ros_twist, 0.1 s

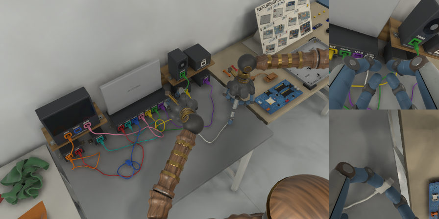R 667 -240 18, 0 0 -100, -84 -54 0, 12, tips 0 -15 162, 133 0 167, 0 16 161, -133 0 167. L 779 56 151, 81 -30 -50, 38 -38 84, 21, tips 0 21 177, 20 0 176, 0 -20 177, -19 0 177. Base. Camera 87 530 1184, 52 -30 -80, -56 -83 -5

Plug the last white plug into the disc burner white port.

right_twist: {linear: {x: 0.002, y: -0.001, z: 0.095}, angular: {x: 0.00, y: 0.00, z: 0.00}}
right_gripper: {position: 0.000}
right_thumb: {thumb_x: 0.000, thumb_y: 0.000, thumb_z: 0.000}
right_index: {index_x: -0.025, index_y: 0.000, index_z: 0.018}
right_middle: {middle_x: 0.000, middle_y: 0.000, middle_z: 0.000}
right_ring: {ring_x: 0.024, ring_y: 0.000, ring_z: 0.018}
left_twist: {linear: {x: -0.053, y: 0.005, z: 0.082}, angular: {x: -0.96, y: 0.02, z: -0.06}}
left_gripper: {position: 0.010}
left_thumb: {thumb_x: 0.000, thumb_y: 0.032, thumb_z: 0.018}
left_index: {index_x: 0.046, index_y: 0.000, index_z: 0.027}
left_middle: {middle_x: 0.000, middle_y: -0.044, middle_z: 0.027}
left_ring: {ring_x: -0.053, ring_y: 0.000, ring_z: 0.026}
cmd_vel: {linear: {x: 0.000, y: 0.000}, angular: {z: 0.00}}
